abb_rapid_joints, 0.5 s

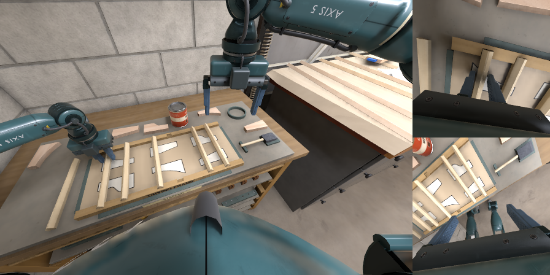R joints 111 26 -87 99 -70 99 -104, 411 -64 277, 0 0 -100, 0 -100 0, 110. L joints 71 73 -82 105 -100 80 52, 423 385 44, 4 1 -100, 34 -94 0, 28. Torso joints 355. Base. Head 0 46. Camera 110 0 484, 69 0 -72, 0 -100 0
T_ROB_R: MoveAbsJ [110.6,25.7,-86.8,99.1,-69.6,98.6,-104.4], vmax, fine, tool0;
T_ROB_R: g_MoveTo 110.0;
T_ROB_L: MoveAbsJ [71.3,73.3,-82.1,104.7,-99.5,80.5,52.0], vmax, fine, tool0;
T_ROB_L: g_MoveTo 28.5;
Set_torso [355.0];
Set_base [0.0,0.0,0.0];
Set_head [0.0,46.0];

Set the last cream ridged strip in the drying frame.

T_ROB_R: MoveAbsJ [110.6,25.7,-86.8,99.1,-69.6,98.6,-104.3], vmax, fine, tool0;
T_ROB_L: MoveAbsJ [73.3,75.1,-80.3,105.7,-97.6,83.6,50.8], vmax, fine, tool0;
T_ROB_L: g_MoveTo 30.8;
Set_base [0.1,-0.1,0.0];
Set_head [0.1,45.9];
